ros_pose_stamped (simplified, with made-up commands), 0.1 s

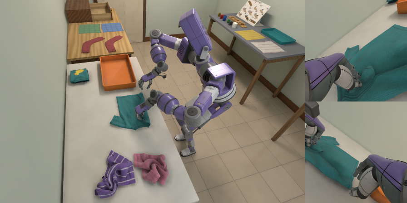R 469 -116 83, 17 0 -98, 98 0 17, 31, tips 15 24 124, 21 70 125, 4 70 125, -12 71 121. L 561 111 26, 0 1 -100, -100 0 0, 0, tips 17 -37 125, 22 -51 126, 5 -48 126, -12 -48 122. Base. Camera 763 932 1034, -23 -66 -71, -96 28 5
right_pose: {position: {x: 0.4688, y: -0.1164, z: 0.0826}, orientation: {x: 0.704, y: 0.705, z: 0.063, w: 0.061}}
right_gripper: {position: 0.0310}
right_thumb: {thumb_x: 0.0152, thumb_y: 0.0239, thumb_z: 0.1242}
right_index: {index_x: 0.0208, index_y: 0.0701, index_z: 0.1254}
right_middle: {middle_x: 0.0039, middle_y: 0.0697, middle_z: 0.1253}
right_ring: {ring_x: -0.0124, ring_y: 0.0706, ring_z: 0.1215}
left_pose: {position: {x: 0.5605, y: 0.1109, z: 0.0255}, orientation: {x: -0.708, y: 0.706, z: 0.001, w: 0.003}}
left_gripper: {position: 0.0000}
left_thumb: {thumb_x: 0.0165, thumb_y: -0.0374, thumb_z: 0.1254}
left_index: {index_x: 0.0221, index_y: -0.0511, index_z: 0.1259}
left_middle: {middle_x: 0.0050, middle_y: -0.0476, middle_z: 0.1256}
left_ring: {ring_x: -0.0124, ring_y: -0.0475, ring_z: 0.1220}
base: {forward: 0.0000, left: 0.0000, turn_left: 0.000}

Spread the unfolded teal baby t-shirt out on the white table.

right_gripper: {position: 0.0308}
right_thumb: {thumb_x: 0.0151, thumb_y: 0.0240, thumb_z: 0.1242}
right_index: {index_x: 0.0209, index_y: 0.0707, index_z: 0.1255}
right_ring: {ring_x: -0.0123, ring_y: 0.0701, ring_z: 0.1214}
left_pose: {position: {x: 0.5606, y: 0.1110, z: 0.0254}, orientation: {x: -0.708, y: 0.706, z: 0.001, w: 0.002}}
left_thumb: {thumb_x: 0.0166, thumb_y: -0.0503, thumb_z: 0.1194}
left_index: {index_x: 0.0211, index_y: -0.0501, index_z: 0.1249}
left_middle: {middle_x: 0.0040, middle_y: -0.0546, middle_z: 0.1246}
left_ring: {ring_x: -0.0124, ring_y: -0.0545, ring_z: 0.1220}
base: {forward: -0.0002, left: 0.0000, turn_left: 0.000}
